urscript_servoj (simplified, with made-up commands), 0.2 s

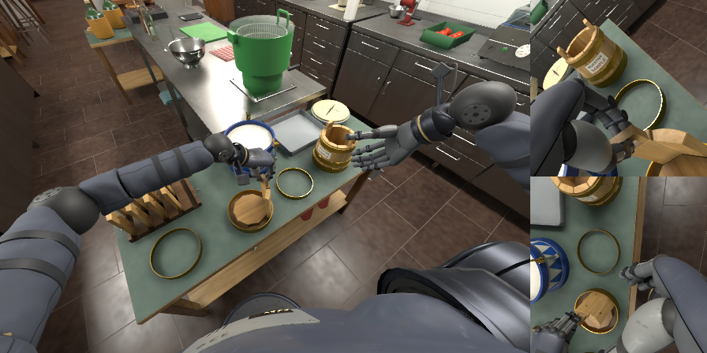R joints -24 71 39 130 -90 80 -48, 414 -320 1176, 40 80 -45, 15 -54 -83, 96, tips 15 -12 123, 21 106 124, 4 106 125, -13 107 122, -28 104 102. L joints 67 16 -85 86 73 -45 -8, 508 -111 994, 4 -9 -100, -24 97 -9, 6, tips 16 -35 125, 25 -57 125, 8 -56 126, -10 -43 56, -22 -41 51. Torso joints 825. Base. Head -14 53. Camera 122 -18 1528, 58 -15 -80, -24 -97 0
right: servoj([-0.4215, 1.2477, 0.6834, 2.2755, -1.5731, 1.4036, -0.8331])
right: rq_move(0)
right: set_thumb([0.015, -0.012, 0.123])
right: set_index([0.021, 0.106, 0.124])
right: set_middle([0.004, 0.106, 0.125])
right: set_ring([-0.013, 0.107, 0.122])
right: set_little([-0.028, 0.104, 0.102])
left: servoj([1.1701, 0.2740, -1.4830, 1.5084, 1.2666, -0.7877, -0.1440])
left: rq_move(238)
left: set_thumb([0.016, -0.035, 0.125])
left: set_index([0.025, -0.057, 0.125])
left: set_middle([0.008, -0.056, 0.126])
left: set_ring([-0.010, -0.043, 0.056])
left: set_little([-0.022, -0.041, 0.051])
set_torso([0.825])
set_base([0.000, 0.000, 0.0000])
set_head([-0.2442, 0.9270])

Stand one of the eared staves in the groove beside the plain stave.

right: servoj([-0.4215, 1.2480, 0.6835, 2.2764, -1.5733, 1.4036, -0.8321])
left: servoj([1.1558, 0.2782, -1.4829, 1.5024, 1.2690, -0.7723, -0.1588])
left: rq_move(255)
left: set_thumb([0.018, -0.058, 0.116])
left: set_index([0.022, -0.046, 0.121])
left: set_middle([0.006, -0.043, 0.120])
left: set_ring([-0.011, -0.043, 0.056])
left: set_little([-0.021, -0.041, 0.052])
